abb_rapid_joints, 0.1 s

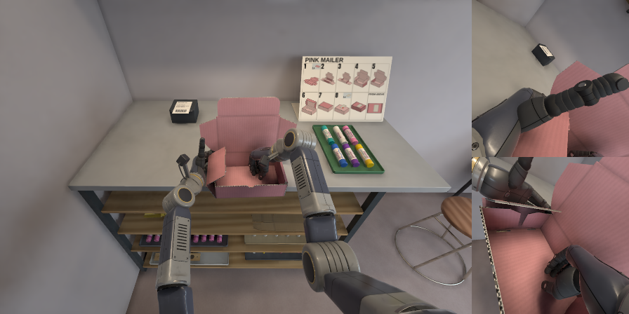R joints -4 48 0 60 23 -78 -33, 640 -78 868, -3 5 -100, 77 64 1, 14, tips 15 32 126, 21 59 125, 4 61 126, -13 60 122, -27 62 110. L joints -43 27 51 79 29 -31 43, 667 56 924, 58 -80 -14, -78 -59 20, 85, tips 122 -2 32, 22 -97 127, 4 -106 125, -12 -108 121, -34 -101 104. Torso joints 559. Base. Head 0 42. Camera 114 0 1427, 74 0 -67, 0 -100 0
T_ROB_R: MoveAbsJ [-4.5,48.1,-0.1,59.5,23.3,-77.9,-32.7], vmax, fine, tool0;
T_ROB_R: g_MoveTo 13.5;
T_ROB_R: Set_thumb [15.0,31.8,125.6];
T_ROB_R: Set_index [21.3,59.5,125.3];
T_ROB_R: Set_middle [4.1,61.1,125.9];
T_ROB_R: Set_ring [-12.6,60.1,121.8];
T_ROB_R: Set_little [-27.1,62.2,109.6];
T_ROB_L: MoveAbsJ [-43.0,27.4,50.7,78.9,29.1,-30.9,43.0], vmax, fine, tool0;
T_ROB_L: g_MoveTo 85.1;
T_ROB_L: Set_thumb [122.3,-1.8,31.7];
T_ROB_L: Set_index [21.8,-97.4,126.8];
T_ROB_L: Set_middle [3.9,-106.4,125.2];
T_ROB_L: Set_ring [-12.2,-108.4,121.1];
T_ROB_L: Set_little [-34.3,-101.5,103.8];
Set_torso [559.0];
Set_base [0.0,0.0,0.0];
Set_head [0.1,42.1];

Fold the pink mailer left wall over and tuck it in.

T_ROB_R: MoveAbsJ [-4.4,47.6,0.0,58.1,23.4,-77.0,-33.2], vmax, fine, tool0;
T_ROB_R: g_MoveTo 16.5;
T_ROB_R: Set_thumb [16.0,34.8,124.6];
T_ROB_R: Set_index [21.5,59.0,125.3];
T_ROB_R: Set_middle [3.1,71.8,129.8];
T_ROB_R: Set_ring [-12.6,60.2,121.8];
T_ROB_L: MoveAbsJ [-44.1,25.2,51.3,81.7,27.9,-32.1,44.2], vmax, fine, tool0;
T_ROB_L: g_MoveTo 86.4;
T_ROB_L: Set_thumb [121.8,-0.7,31.3];
T_ROB_L: Set_index [15.8,-105.4,123.8];
T_ROB_L: Set_middle [4.1,-106.9,125.2];
T_ROB_L: Set_ring [-12.8,-106.9,121.9];
T_ROB_L: Set_little [-29.3,-104.5,101.8];
Set_head [0.2,42.2];
